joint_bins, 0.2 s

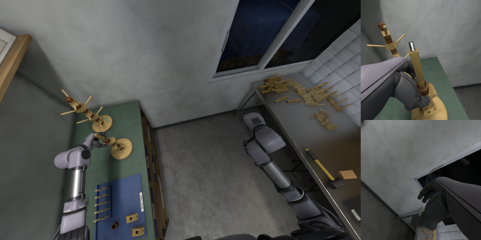R joints -20 40 130 0 -65 20, 418 -435 370, 19 -39 -90, 98 6 18, 43, tips 15 18 124, 23 76 125, 5 76 125, -11 40 66, -27 38 59. L joints 5 30 90 43 -53 20, 537 403 243, 12 -42 -90, -97 -26 -1, 43, tips 15 -17 124, 23 -76 125, 5 -75 125, -11 -41 62, -27 -38 58. Torso joints 742. Base. Camera 221 -13 985, 43 -9 -90, -21 -98 0

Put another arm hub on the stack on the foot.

128 128 128 128 128 128 115 128 128 128 128 128 128 128 128 128 128 128 128 128 128 128 128 128 128 128 128 128 114 128 128 128 128 128 128 128 128 128 128 128 129 128 128 129 128 128 128 128
